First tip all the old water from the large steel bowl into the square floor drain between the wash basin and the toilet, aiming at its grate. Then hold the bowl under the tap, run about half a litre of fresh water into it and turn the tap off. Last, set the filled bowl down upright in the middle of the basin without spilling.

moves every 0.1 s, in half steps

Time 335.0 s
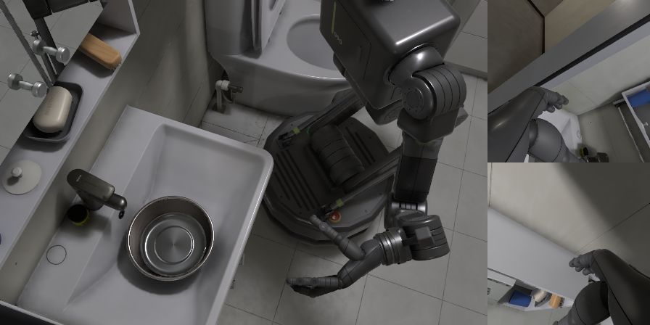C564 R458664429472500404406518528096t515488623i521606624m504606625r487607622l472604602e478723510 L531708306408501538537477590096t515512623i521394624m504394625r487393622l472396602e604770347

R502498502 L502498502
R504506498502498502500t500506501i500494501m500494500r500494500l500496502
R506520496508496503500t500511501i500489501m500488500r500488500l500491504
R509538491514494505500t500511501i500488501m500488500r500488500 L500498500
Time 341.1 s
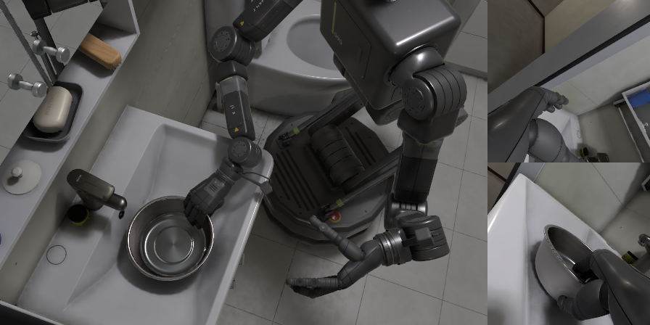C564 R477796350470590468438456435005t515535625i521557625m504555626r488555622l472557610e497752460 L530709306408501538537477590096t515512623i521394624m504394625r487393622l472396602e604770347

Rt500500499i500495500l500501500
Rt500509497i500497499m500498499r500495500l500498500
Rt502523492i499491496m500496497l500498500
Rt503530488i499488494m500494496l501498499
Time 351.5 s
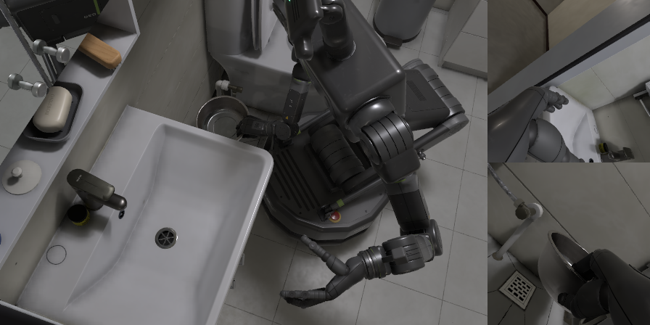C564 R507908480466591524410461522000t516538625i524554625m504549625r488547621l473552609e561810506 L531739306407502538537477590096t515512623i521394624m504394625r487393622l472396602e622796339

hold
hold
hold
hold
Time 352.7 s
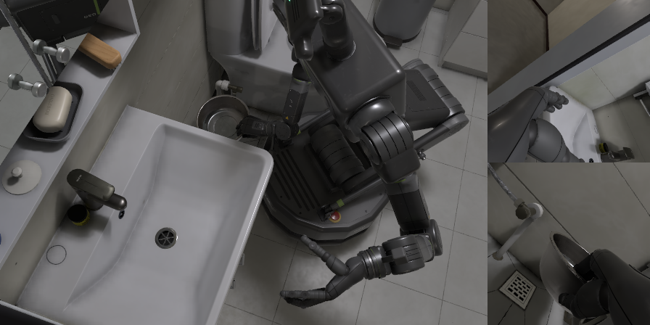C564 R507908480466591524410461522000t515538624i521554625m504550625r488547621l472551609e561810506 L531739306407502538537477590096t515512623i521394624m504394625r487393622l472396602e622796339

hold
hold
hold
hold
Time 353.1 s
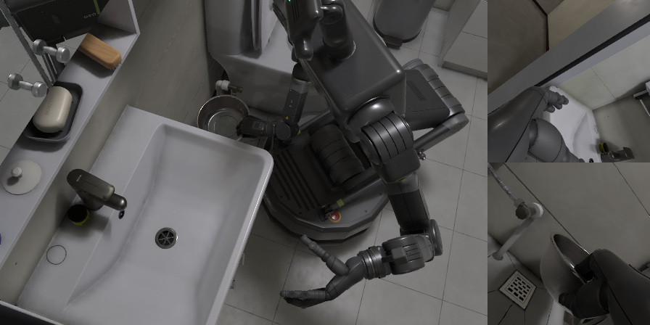C564 R507908480466591524410461522000t515539624i519554625m504550625r488547621l472551609e561810506 L531739306407502538537477590096t515512623i521394624m504394625r487393622l472396602e622796339

hold
Rr501497499
hold
hold
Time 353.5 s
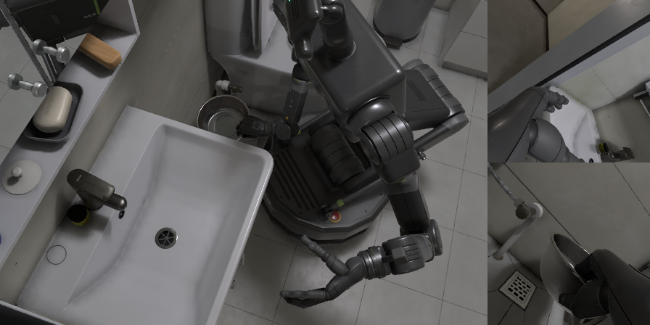C564 R507908480466591524410461522000t515539624i519554625m504550625r488547621l472551609e561810506 L531739306407502538537477590096t515512623i521394624m504394625r487393622l472396602e622796339

hold
Rr500498499
hold
hold
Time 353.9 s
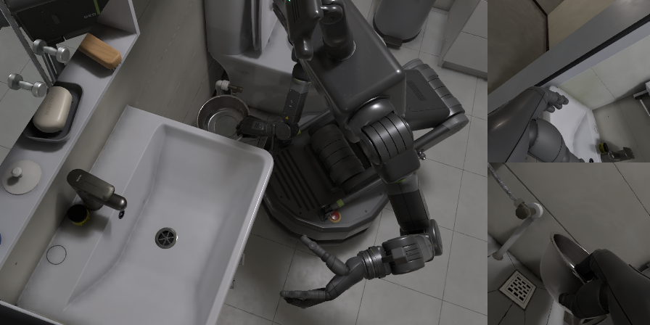C564 R507908480466591524410461522000t515539624i519554625m504550625r488547621l472551609e561810506 L531739306407502538537477590096t515512623i521394624m504394625r487393622l472396602e622796339

hold
hold
hold
hold
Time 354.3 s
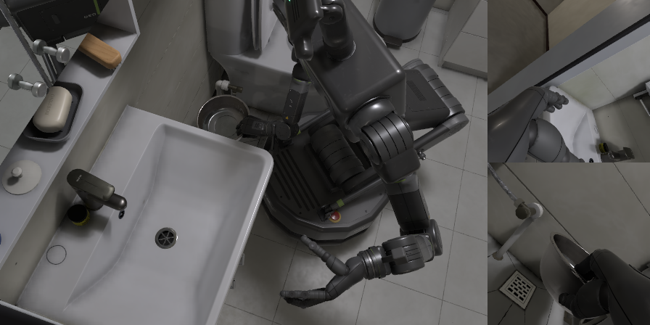C564 R507908480466591524410461522000t515539624i519554625m504550625r488547621l472551609e561810506 L531739306407502538537477590096t515512623i521394624m504394625r487393622l472396602e622796339

Rt497534482r500499499
hold
hold
hold
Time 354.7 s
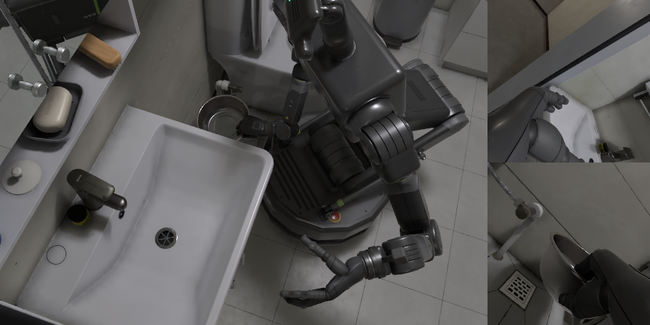C564 R507908480466591524410461522000t515539624i519554625m504550625r487548621l472551609e561810506 L531739306407502538537477590096t515512623i521394624m504394625r487393622l472396602e622796339

Rr501497499l502495498
hold
hold
Rr500499500
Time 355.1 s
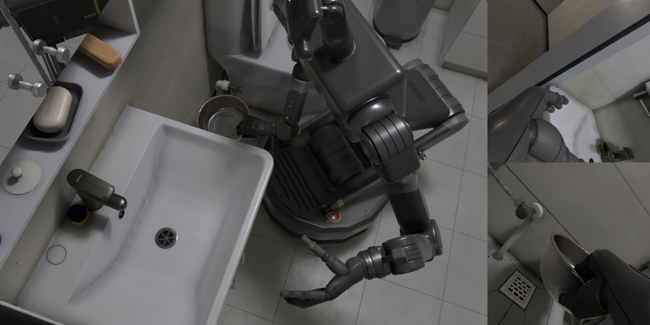C564 R507908480466591524410461522000t515538624i519554625m504550625r488547621l472550609e561810506 L531739306407502538537477590096t515512623i521394624m504394625r487393622l472396602e622796339

hold
hold
Rr500501500
hold
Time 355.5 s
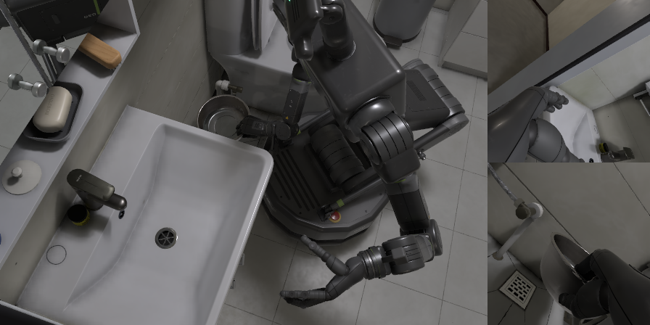C564 R507908480466591524410461522000t515539624i519554625m504550625r487547622l472551609e561810506 L531739306407502538537477590096t515512623i521394624m504394625r487393622l472396602e622796339

hold
Rr501497498
hold
hold
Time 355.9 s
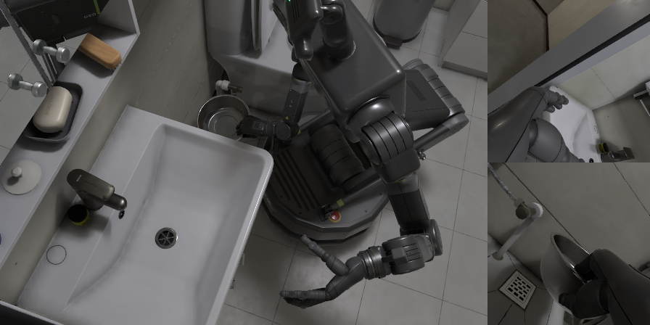C564 R507908480466591524410461522000t515539624i519554625m504550625r488547621l472551609e561810506 L531739306407502538537477590096t515512623i521394624m504394625r487393622l472396602e622796339

hold
hold
hold
R498502502502500498500
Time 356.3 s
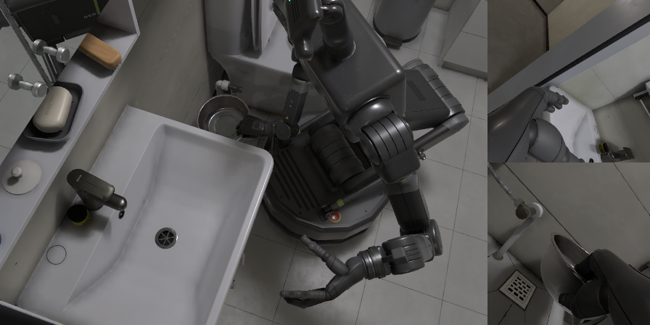C564 R507908480466591524410461522000t515539624i519554625m504550625r488547621l472550609e561810506 L531739306407502538537477590096t515512623i521394624m504394625r487393622l472396602e622796339

R496508502503500494500
R488520501505498488500
R484528501506498480500
R480536502508498475500
